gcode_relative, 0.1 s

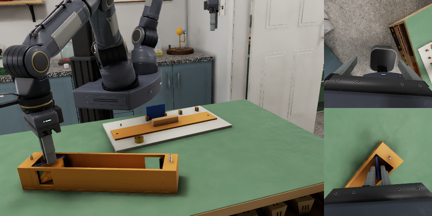R 137 -731 69, 2 1 -100, -81 58 -1, 14. L 428 124 292, 0 0 -100, 0 -100 0, 110. Base. Camera 560 -1198 379, -27 90 -34, 96 27 -5

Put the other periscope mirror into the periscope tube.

T1 G91 G1 X4.8 Y14.7 Z15.0 A0.0 B0.0 C-0.8 S29.9
